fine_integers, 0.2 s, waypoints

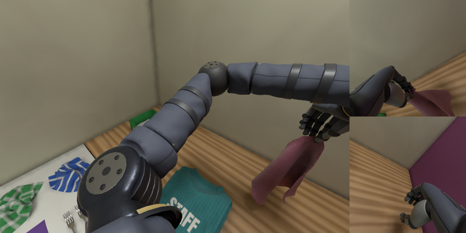R 410 -320 237, 17 -2 -98, 98 -5 17, 30, tips 15 24 124, 21 69 125, 4 70 125, -12 70 122, -27 72 109. L 592 149 433, 1 11 -99, -86 -50 -6, 0, tips 16 -36 124, 22 -51 126, 6 -50 126, -12 -47 122, -28 -49 109. Base. Head 63 35. Camera 90 78 710, 37 73 -58, 89 -45 0
41048,-31954,23658,21792,20700,1728,3028,1494,2424,12422,2091,6949,12531,411,6955,12501,-1243,6988,12173,-2743,7221,10895,59157,14914,43260,-26379,15123,671,0,1575,-3563,12424,2175,-5073,12581,563,-4991,12581,-1216,-4687,12195,-2797,-4899,10932,0,0,0,11003,6193

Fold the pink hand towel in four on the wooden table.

41050,-31930,23694,21790,20701,1736,3013,1522,2381,12413,2093,6978,12517,393,6992,12505,-1237,7021,12168,-2736,7227,10892,59440,11192,43213,-26147,15340,1459,0,2006,-7522,10320,1787,-2538,11265,493,-3820,11931,-1215,-4750,12174,-2786,-4923,10931,1,0,0,10996,6195
